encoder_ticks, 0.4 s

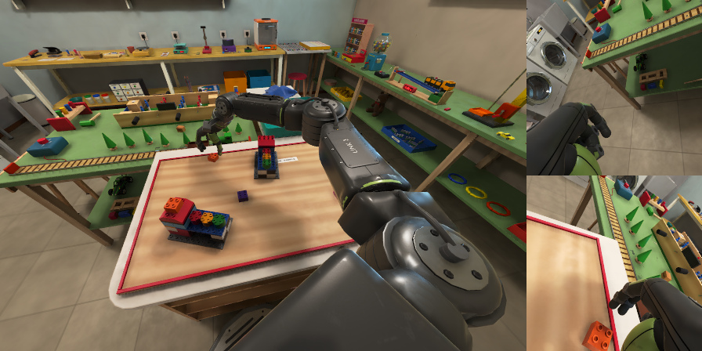R joints 92 34 -98 60 100 -48 -9, 669 -209 58, 0 0 -100, 85 52 0, 64, tips 16 8 124, 24 87 125, 7 87 125, -10 40 66, -22 39 59. L joints -37 132 22 95 97 -39 46, 548 375 130, -4 -1 -100, -99 -16 4, 33, tips 15 -14 110, 15 -80 111, 6 -44 74, -10 -41 66, -22 -40 59. Torso joints 314. Base. Head -36 45. Camera 89 -47 485, 57 -41 -71, -58 -81 0
3098,2439,928,2728,3191,1501,1947,64,16,8,124,24,87,125,7,87,125,-10,40,66,-22,39,59,1629,3545,2294,3133,3147,1603,2567,33,15,-14,110,15,-80,111,6,-44,74,-10,-41,66,-22,-40,59,314,0,0,2048,1642,2561

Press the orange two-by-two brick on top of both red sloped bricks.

3093,2439,929,2728,3188,1506,1940,50,15,16,124,24,79,125,7,80,125,-10,40,65,-21,39,58,1629,3545,2294,3134,3147,1603,2567,34,15,-13,110,16,-81,110,6,-44,74,-10,-41,65,-21,-40,59,314,0,0,2048,1642,2561
